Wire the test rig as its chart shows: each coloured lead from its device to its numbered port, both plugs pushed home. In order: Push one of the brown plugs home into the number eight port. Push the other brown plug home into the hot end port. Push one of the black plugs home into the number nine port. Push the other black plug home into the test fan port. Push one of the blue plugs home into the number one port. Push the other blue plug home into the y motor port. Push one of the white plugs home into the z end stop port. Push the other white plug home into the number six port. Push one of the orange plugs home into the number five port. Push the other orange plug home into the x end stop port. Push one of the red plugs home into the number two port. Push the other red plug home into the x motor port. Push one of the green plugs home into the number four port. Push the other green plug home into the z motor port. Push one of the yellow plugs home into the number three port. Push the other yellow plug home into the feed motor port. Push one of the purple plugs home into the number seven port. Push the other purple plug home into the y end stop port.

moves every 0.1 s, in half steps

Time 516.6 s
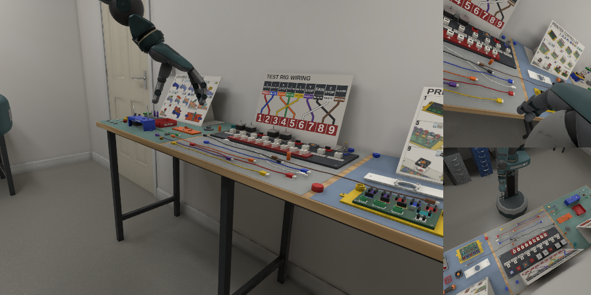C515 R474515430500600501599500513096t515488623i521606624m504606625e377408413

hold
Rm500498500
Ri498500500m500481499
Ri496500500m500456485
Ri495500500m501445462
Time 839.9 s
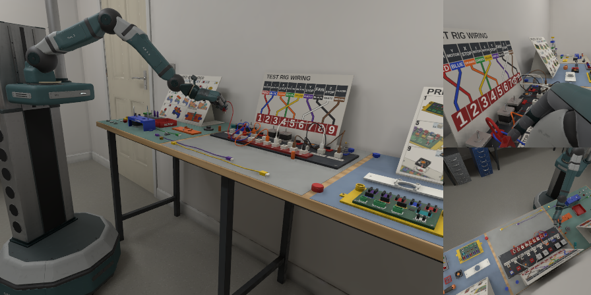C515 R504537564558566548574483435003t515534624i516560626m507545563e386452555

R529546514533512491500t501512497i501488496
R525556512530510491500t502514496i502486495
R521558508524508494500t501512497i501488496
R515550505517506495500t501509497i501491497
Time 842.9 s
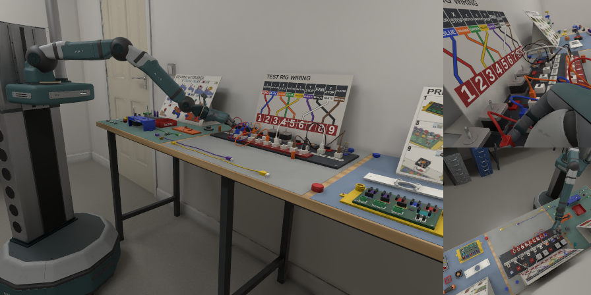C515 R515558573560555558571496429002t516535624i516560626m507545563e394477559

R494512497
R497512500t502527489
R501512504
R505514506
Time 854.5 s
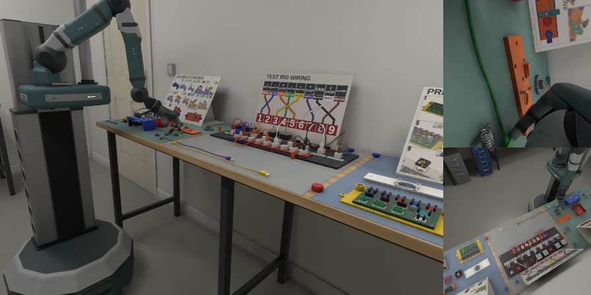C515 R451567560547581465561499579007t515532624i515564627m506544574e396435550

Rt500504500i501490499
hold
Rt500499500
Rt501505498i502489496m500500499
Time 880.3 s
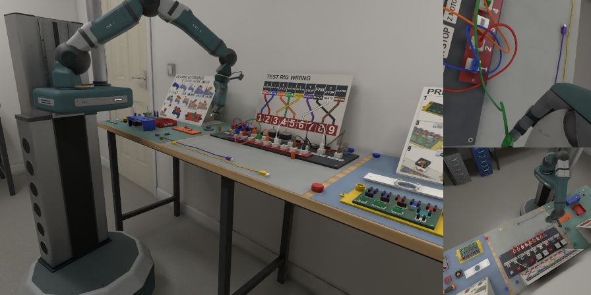C515 R496540551471579554503557418003t515534624i515560626m506544564e433437525

R544478489510490469500t501511497i502489497m500501499
R537482490508492473500t501509497i502491497
R530486491505494479500
R519490494503496486500i501490497
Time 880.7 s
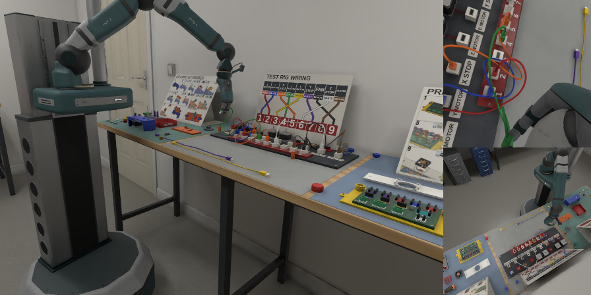C515 R505536549482580558519560422004t515534624i516560626m506545563e430433522

R509496498502498493500
hold
hold
hold
B498500496
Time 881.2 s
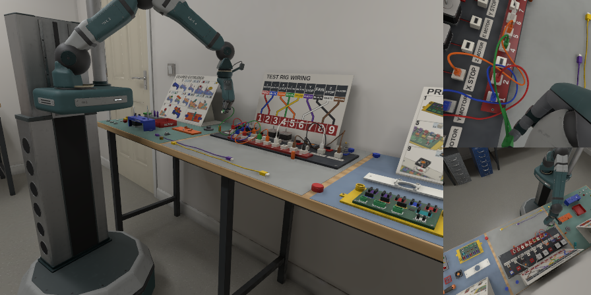C515 R506536549484580558522560423004t515534624i515561626m506545563e430432522

B492500484
B484500467
R499498499 B476501450
B469502438
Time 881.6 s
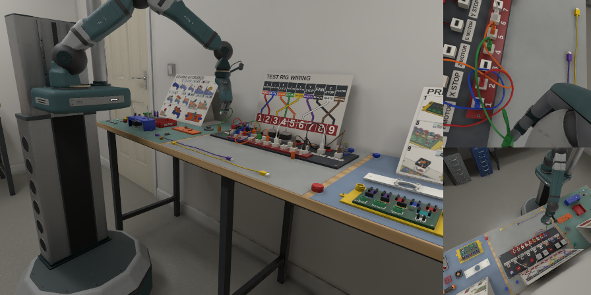C515 R504536540489580559515560422004t515534624i515560626m506545563e425432519

R499498496 B466502431
B465502431
B467502434
B471502442
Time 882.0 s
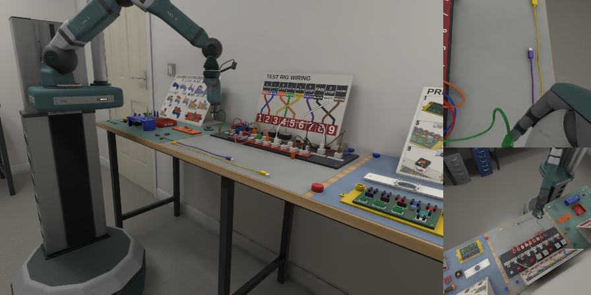C515 R495536519501580560500560420004t515534624i515561626m506545563e414432514

B478501455
R501502501 B487501472
hold
R503500503
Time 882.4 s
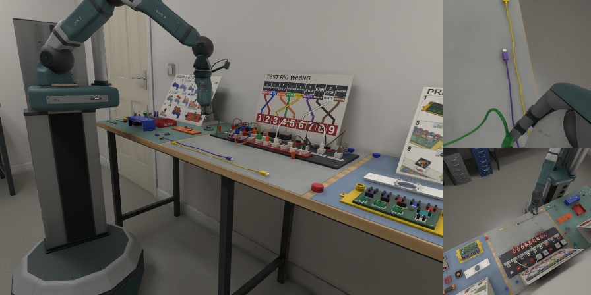C515 R489536510506580560492560420004t515534624i515560626m506545563e408432513

R501500501
hold
hold
hold
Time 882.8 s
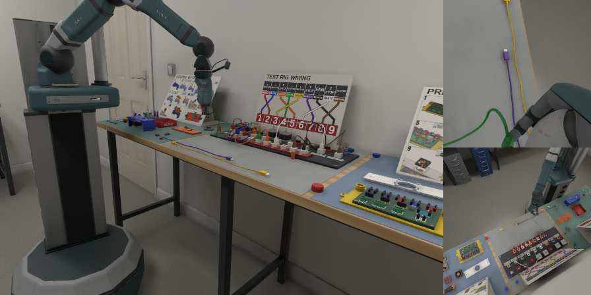C515 R490536511506580560493560420004t515534624i515560626m506545563e409432513

R500500503499496493500
R500500506498492486500
R501498507496490481500
R501500507496490481500
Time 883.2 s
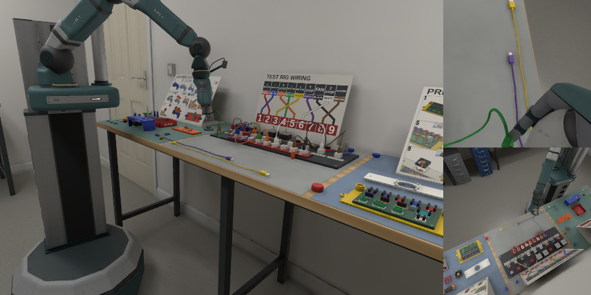C515 R490536512510580559501559420004t515534624i515560626m506545563e407430513

R501500507496492484500
R500500506498492489500
R500498503499496493500
hold
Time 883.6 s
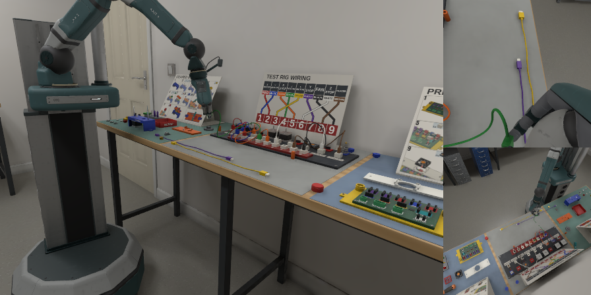C515 R490536513514580559510558419004t515534624i515560626m506545563e404427514

hold
hold
B498500496
B491500482
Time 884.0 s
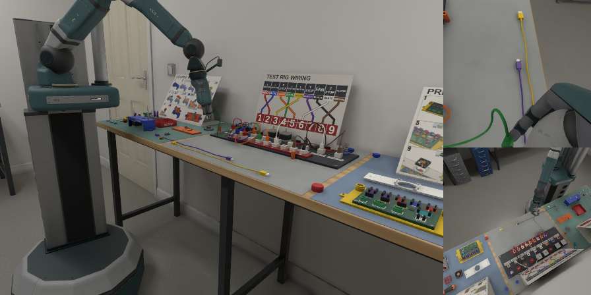C515 R490536512515580558509558419004t515534624i515560626m506545563e404427514

R499500499 B482501463
B473501448
R496498498 B470501443
B470501445
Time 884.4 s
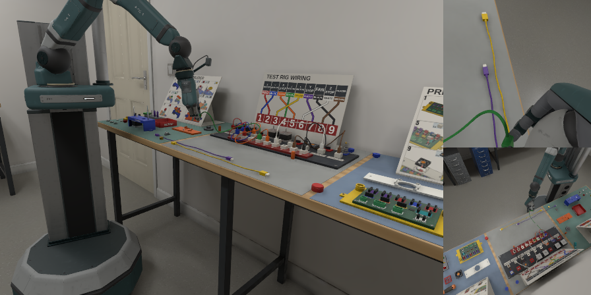C515 R479536498524580555497558418004t515534624i515560626m506545563e396427513

B475501451
B483500467
R503500500 B493500487
R504502502 B500500509
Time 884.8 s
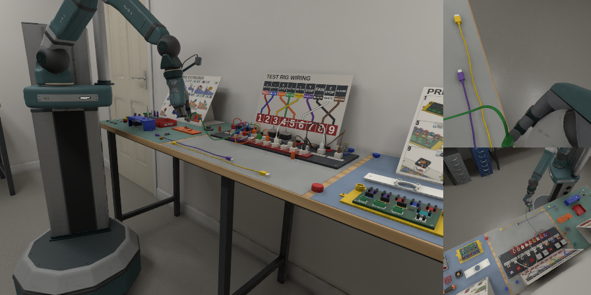C515 R473535493528580553491558419004t515534624i515560626m506545563e389427514

B502500529
R500500503 B501500545
B500500553
R500498503 B499500551
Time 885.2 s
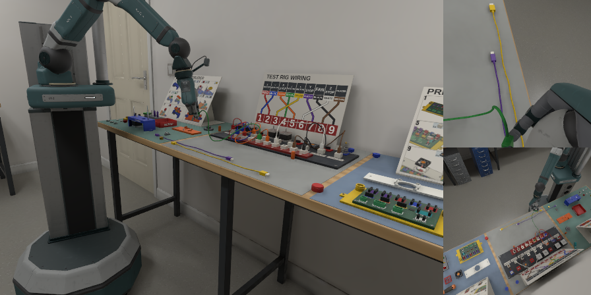C515 R479536512520580557502558418004t515534624i515560626m506545563e393427521

B499500539
R499500499 B500500519
hold
R500500494
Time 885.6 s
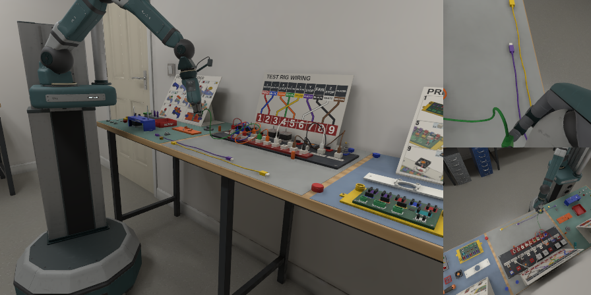C515 R481536520517580558506558419004t515534624i515560626m506545563e395427526

R500500497
hold
hold
hold
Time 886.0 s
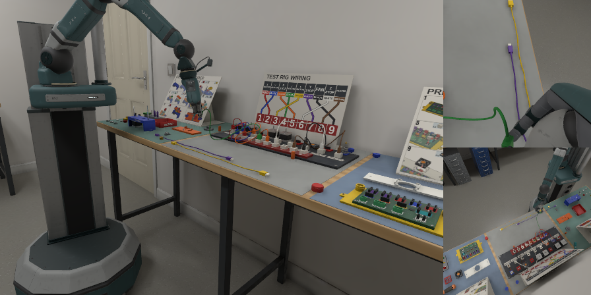C515 R481536519518580558506558418004t515534624i515560626m506545563e395427525

R498500486498498491500
R496500469495498483500
R495500453491498476500
R495498445490496471500
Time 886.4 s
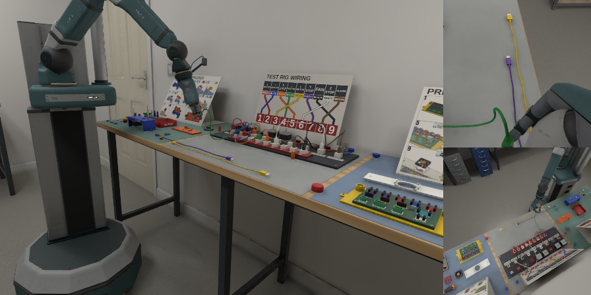C515 R481536512527579555514553416004t515534624i515560626m506545563e393425524

R494500440486496470500
R492500439484496468500
R492500439481496468500t500509498
R492500439480498469500t500510498i502489497
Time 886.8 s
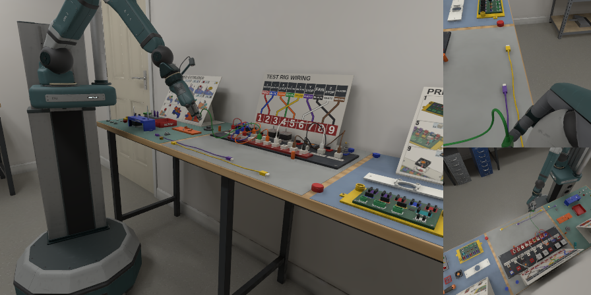C515 R481536500543577547527538412004t515534624i515560626m506545563e389423520

R494500437480498469500t500509498i502490497
R495500439478498471500
R494502440477498472500t501510497i501489497
R494502440476500474500t501512496i501488496
